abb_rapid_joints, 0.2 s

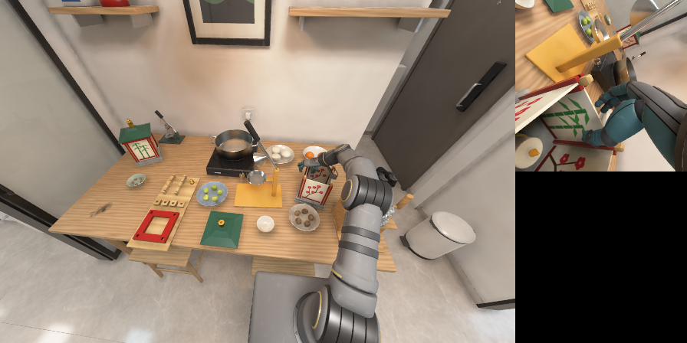R joints 16 55 6 61 44 55 -121, 645 -20 173, 32 -3 -95, 21 98 4, 41, tips 12 13 105, 21 66 105, 5 66 105. Torso joints 564. Base. Head 6 46. Camera 20 166 788, 69 7 -72, 10 -100 0
MoveAbsJ [16.4,55.2,5.7,61.1,44.1,55.3,-120.9], vmax, fine, tool0;
g_MoveTo 40.5;
Set_thumb [12.2,12.7,104.5];
Set_index [20.5,65.8,105.0];
Set_middle [5.3,65.9,105.0];
Set_torso [564.3];
Set_base [0.0,0.0,0.0];
Set_head [5.7,45.9];

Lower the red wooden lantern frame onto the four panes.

MoveAbsJ [16.1,50.2,5.6,64.2,43.7,56.1,-118.7], vmax, fine, tool0;
Set_thumb [12.4,12.7,104.5];
Set_index [20.5,66.0,105.0];
Set_middle [5.2,65.9,105.0];
